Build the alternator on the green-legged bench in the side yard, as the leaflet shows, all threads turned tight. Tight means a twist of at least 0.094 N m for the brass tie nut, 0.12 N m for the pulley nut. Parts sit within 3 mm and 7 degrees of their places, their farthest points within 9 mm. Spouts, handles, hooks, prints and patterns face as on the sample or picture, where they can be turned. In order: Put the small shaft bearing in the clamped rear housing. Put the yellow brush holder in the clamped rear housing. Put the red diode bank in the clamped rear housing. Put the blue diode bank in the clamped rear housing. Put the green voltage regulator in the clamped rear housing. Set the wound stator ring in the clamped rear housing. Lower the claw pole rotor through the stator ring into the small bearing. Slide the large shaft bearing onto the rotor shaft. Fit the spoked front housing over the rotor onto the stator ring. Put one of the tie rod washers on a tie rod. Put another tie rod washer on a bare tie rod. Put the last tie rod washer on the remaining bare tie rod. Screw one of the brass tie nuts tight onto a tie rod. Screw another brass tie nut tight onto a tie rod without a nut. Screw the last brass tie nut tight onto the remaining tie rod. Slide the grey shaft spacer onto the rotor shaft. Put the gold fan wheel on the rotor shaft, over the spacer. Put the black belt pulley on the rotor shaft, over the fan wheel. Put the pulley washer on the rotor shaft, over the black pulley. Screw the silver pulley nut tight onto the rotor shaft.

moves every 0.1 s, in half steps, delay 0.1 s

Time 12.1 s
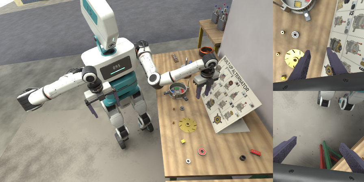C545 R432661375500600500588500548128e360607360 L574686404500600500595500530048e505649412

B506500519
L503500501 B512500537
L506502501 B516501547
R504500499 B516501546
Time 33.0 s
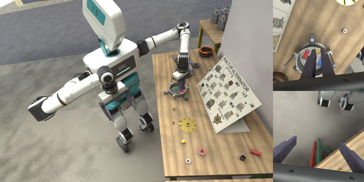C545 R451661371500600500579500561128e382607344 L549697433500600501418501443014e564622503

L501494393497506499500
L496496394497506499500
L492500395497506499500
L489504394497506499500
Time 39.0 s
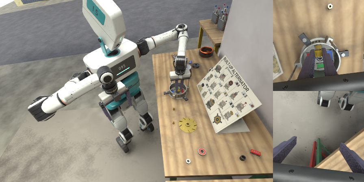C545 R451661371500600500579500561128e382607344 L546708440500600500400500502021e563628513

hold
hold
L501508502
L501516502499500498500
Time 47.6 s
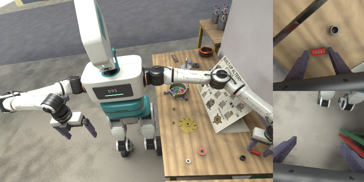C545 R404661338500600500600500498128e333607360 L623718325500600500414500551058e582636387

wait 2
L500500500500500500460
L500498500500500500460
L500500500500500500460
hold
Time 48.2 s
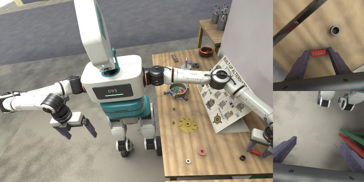C545 R404661338500600500600500498128e333607360 L623719325500600499414501551058e582636387

L500500500500500500460
L500500500500500500490
L500500500500500500490
L500500500500500500490
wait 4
L494476499500504500500
L483454499500508500500
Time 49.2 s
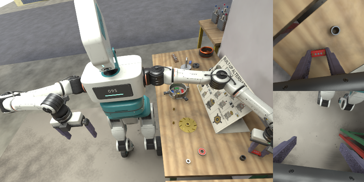C545 R404661338500600500600500498128e333607360 L623719325500600499414501551041e582636387

L455446501500516500500
L427450503501526502500
L413454503501532502500
L407460502501534502500
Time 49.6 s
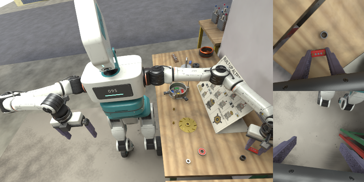C545 R404661338500600500600500498128e333607360 L616710325501600499419501559041e584635394

L403462502501534502500
L403464502501536502500
L403464502501536502500
L403466502501536502500
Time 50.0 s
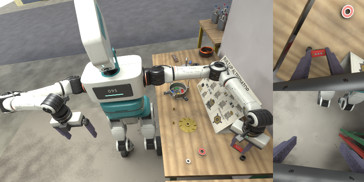C545 R404661338500600500600500498128e333607360 L595701325501600499437501578041e585635401

L403466502501536502500
L400466502501536502500
L400468502501536502500
L403468502501534502500
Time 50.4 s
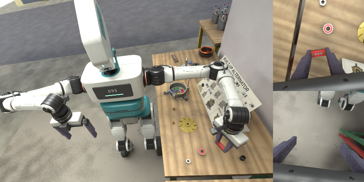C545 R404661338500600500600500498128e333607360 L571692326501600499464501593041e584634400

Re498500501 L405466501501534502500e495482467
L410466502501534502500e493476464
L431470501501532502500
L453480502501526502500
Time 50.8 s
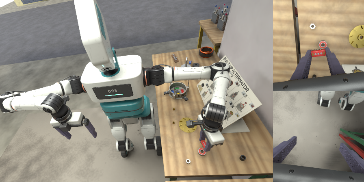C545 R404661338500600500600500498128e333607360 L550684326501600499490501599041e583630393

L477488501501514502500
L493496500
hold
hold
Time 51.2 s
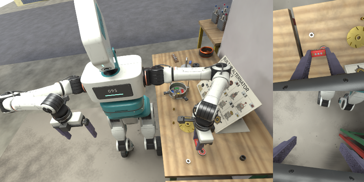C545 R404661338500600500600500498128e333607360 L544682326500600500502500600041e583629389

B497500501
B490500505
B480500511
B469500516
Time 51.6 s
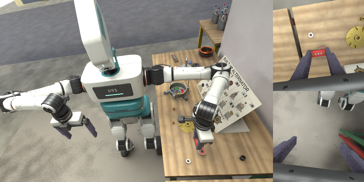C545 R404661339500600500600500498128e333607362 L544682327500600500502500600041e583629392

B459499520
B451499524
L499498503 B445498528
B440498531
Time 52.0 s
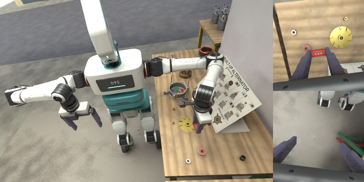C545 R409661354500600500600500505128e337607372 L550682352500600500495500600041e584629417

L501498502 B436498533
B434498534
B435498533
R500500500 B437498532
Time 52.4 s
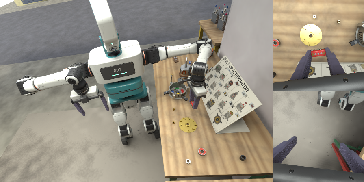C545 R415661379500600500599500515128e341607389 L556682391500600500485500599041e583629459

B440498531
B444498529
B451499525
B459500521
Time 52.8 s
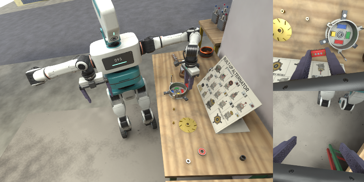C545 R418661403500600500597500524128e344607406 L557682428500600499476501597041e578629499

B469500516
L499500496 B478499511
B489499506
hold
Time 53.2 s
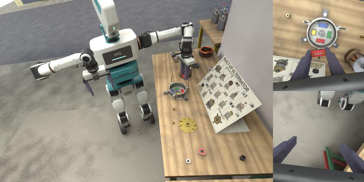C545 R419661417500600500596500529128e345607415 L556681449500600499471501596041e573629520

hold
L502502499
hold
hold
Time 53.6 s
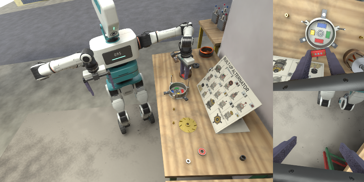C545 R419661416500600500596500529128e345607416 L556682449500600500471500596041e573629521

hold
hold
L500518500500512500500
L500540500500522500500
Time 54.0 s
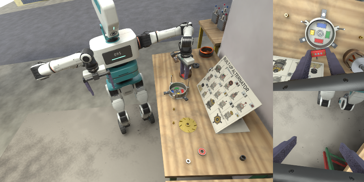C545 R419661417500600500596500529128e345607416 L556682449500600500472500596041e573629521

L500560500500528500500
L499574503500530500500
L499578503500528500500
L498574501500524500500
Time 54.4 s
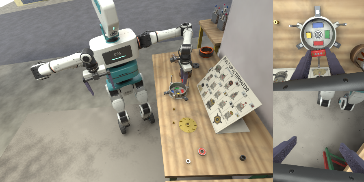C545 R419661417500600500596500529128e345607416 L556694450500600500490500600041e573631522

L500558500498516501500
L500540500
L500520500
hold
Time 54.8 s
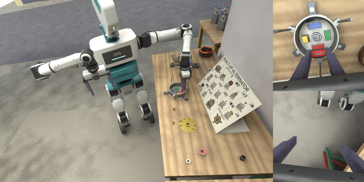C545 R419661417500600500596500529128e345607416 L556708450500600500502500600041e573633523

L500498500
hold
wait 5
L499506498502500499500
L499516498
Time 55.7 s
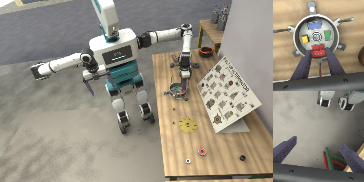C545 R419661417500600500596500529128e345607416 L556708450500600500502500600041e573634523

L499524498
L500528500
L501530502
L500528500
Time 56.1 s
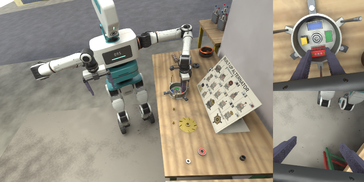C545 R419661417500600500596500529128e345607416 L556714450500600500502500600041e573634521

L500522500
L500518500
L500510500
hold
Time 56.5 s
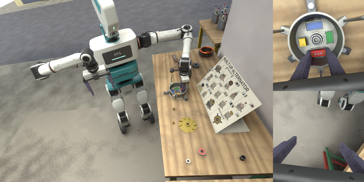C545 R419661417500600500596500529128e345607416 L556718450500600500502500600041e573635521

hold
L500504500500500500510
L500504500500500500505
hold
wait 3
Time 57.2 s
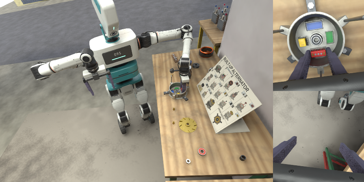C545 R419661417500600500596500529128e345607416 L556719449500600500502500600046e573635521

L500486500
L500462500
L499442503500502500500
L498432508500504500500
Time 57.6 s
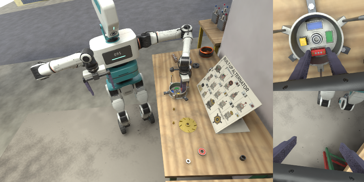C545 R419661417500600500596500529128e345607416 L556715449500600500502500600046e573635522

L499432527500508500500
L499442556502516499500
L510454575503518501512
L524462583501520502500
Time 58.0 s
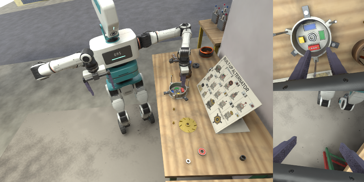C545 R419661417500600500596500529128e345607416 L556702454501600500507500600046e572634530

L546472573500520500500e474524575
L571480551502520499500e478520551
L591488528503520501500e490512521
L599494511503520501500
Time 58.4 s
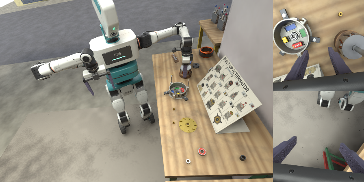C545 R419661417500600500596500529128e345607416 L566694471501600499525500597058e567638546

L599498504502522499500
L599500501501522497500
L584502504501518497500
L562500509501516497500
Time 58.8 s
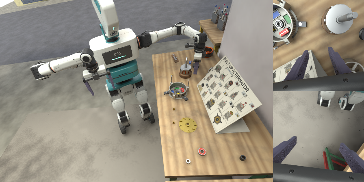C545 R419661417500600500596500529128e345607416 L584693473500600500538500592058e567638544

L538498510501512497500
L516500506
L504502499500502500500
hold
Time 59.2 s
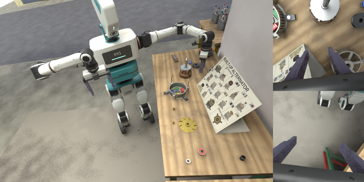C545 R419661417500600500596500529128e345607416 L596692475500600500548500588058e568637543

L500500500
hold
B498500505
B491500518
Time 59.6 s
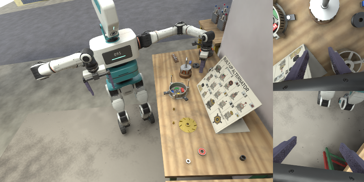C545 R419661417500600500596500529128e345607416 L596693475500600500548500588058e568637543

B482499536
R501498504 L500500507 B474499551
B470499558
R501500502 B470499558
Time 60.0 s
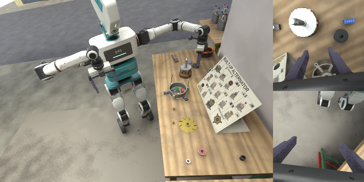C545 R427661424500600500591500541128e352607414 L596693503500600501537499593058e561637563

B474498551
B481499537
B491500518
L501500494
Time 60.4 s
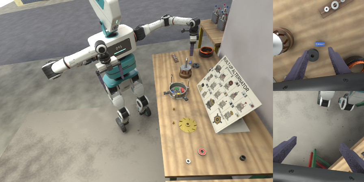C545 R435661433500600500585500552128e364607413 L592693534500600500524500597058e547637593

R499500496
L501500497
hold
R501500502
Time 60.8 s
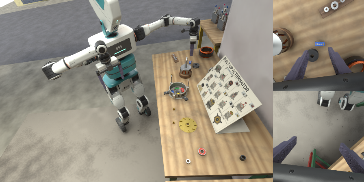C545 R435661433500600500585500553128e364607413 L592693534500600500524500597058e547637593

hold
hold
hold
L501522502500506500500
L502544503500514500500
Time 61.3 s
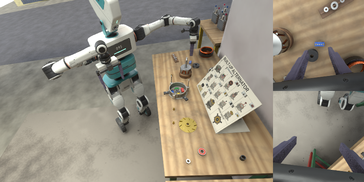C545 R435661433500600500585500553128e364607413 L592693535500600500524500597058e547637593

L502564503500518500500
L504574502500518500500
L502564503500514500500
L501542502499510498500
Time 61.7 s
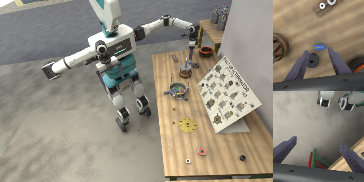C545 R435661433500600500585500553128e364607413 L592706535500600501535499594058e546637594

L501520502499506498500
hold
L500500500
hold
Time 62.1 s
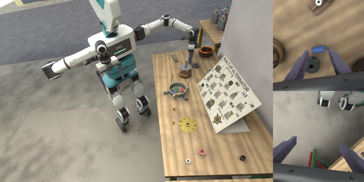C545 R435661433500600500585500553128e364607413 L593712536500600500540500592058e546637594

L500504500
L502520499
L502536499
L500536500
L500524500
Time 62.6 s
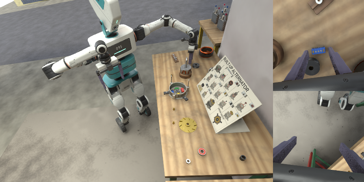C545 R435661433500600500585500553128e364607413 L593716536500600501540499592058e547637594

L500512500
hold
hold
L500500500498500501460
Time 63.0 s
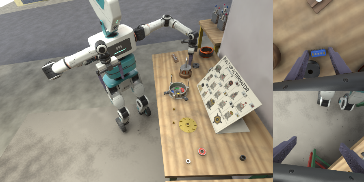C545 R435661433500600500585500553128e364607413 L593719536500600500540500592058e547636593

L500500500498500501460
L500500500500500500460
hold
L499498498500500500460
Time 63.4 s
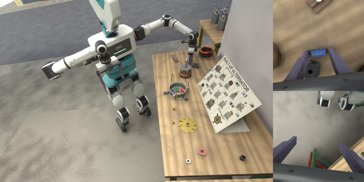C545 R435661433500600500585500553128e364607413 L593719536500600500540500592048e547636593

L500500500500500500490
L500500500500500500490
L500500500500500500490
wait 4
L499474498500498500500
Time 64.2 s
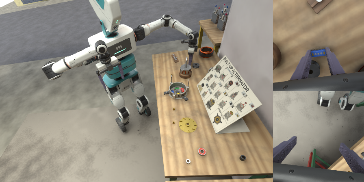C545 R435661433500600500585500553128e364607413 L593719535500600500540500592041e547636593

L494448499
L481432496500496500500e487508513
L464426490500494500500
L447424482501492502500
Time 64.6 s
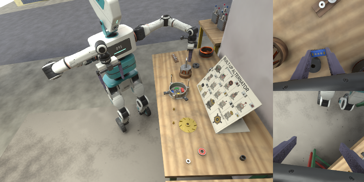C545 R435661433500600500585500553128e364607413 L590707535500600499538500593041e545637595

L433426475501492502500
L428432464501492502500
L427438455501492502500
L429444444499492503500
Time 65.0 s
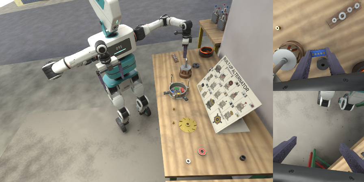C545 R435661433500600500585500553128e364607413 L575692528501600500532500595041e545637596

L432448435499492503500
L438454426499492503500
L444460417500492500500
L452466410500492500500
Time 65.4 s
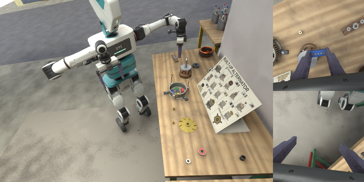C545 R435661433500600500585500553128e364607413 L561680513500600500526500597041e551634587

L458472405498492501500e534462410
L465480401498490501500e528462409
L469484400498490501500
L470494397498492501500
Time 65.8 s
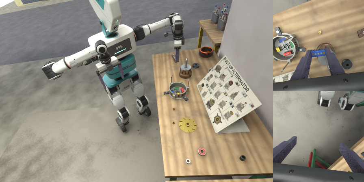C545 R435661433500600500585500553128e364607413 L553675495500600501520499598041e559626567

L472502396498492501500
L471512399497492499500
L470524402497492499500
L470540409497492499500e490496413
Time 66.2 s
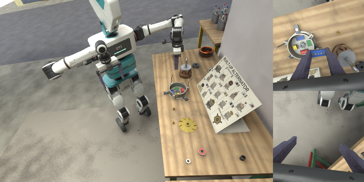C545 R435661433500600500585500553128e364607413 L546676470500600500513500599041e561622544

L470556419499492498500
L471572435497492499500
L477584451498492501500
L486584471498492501500
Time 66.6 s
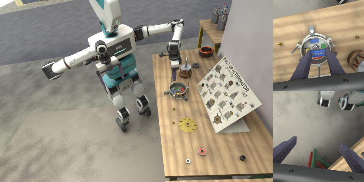C545 R435661433500600500585500553128e364607413 L539689453500600500506500600041e559623527

L493578486
L497564495497498499500
L499550498
L500528500500498500500
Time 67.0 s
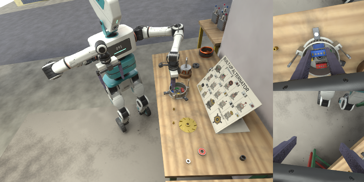C545 R436661433500600500585500553128e364607413 L537705450500600500503500600041e558630522

hold
hold
hold
L501508502
L501516502
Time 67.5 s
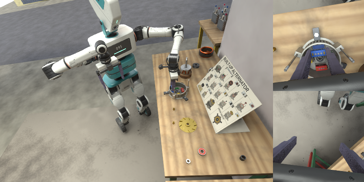C545 R435661433500600500585500553128e364607413 L537708450500600500502500600041e558632522

L501524502
L500528500
L500530500
L500530500
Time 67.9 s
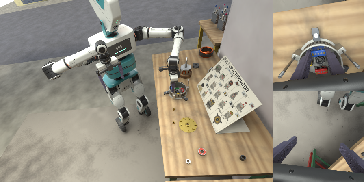C545 R435661433500600500585500553128e364607413 L537713450500600500502500600041e558634522

L500526500e498504494
L500518500
L500508500
hold
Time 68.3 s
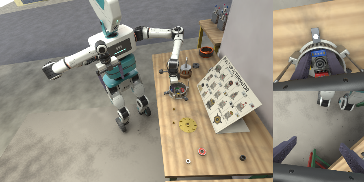C545 R435661433500600500585500553128e364607413 L537718450500600500502500600041e558636521

hold
L500504500500500500510
L500504500500500500505
hold
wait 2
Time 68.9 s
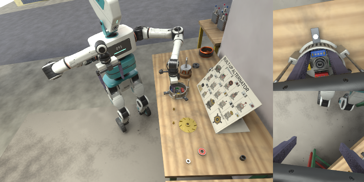C545 R435661433500600500585500553128e364607413 L537718450500600500502500600051e558636521

hold
L500494500
L500474500
L502448503
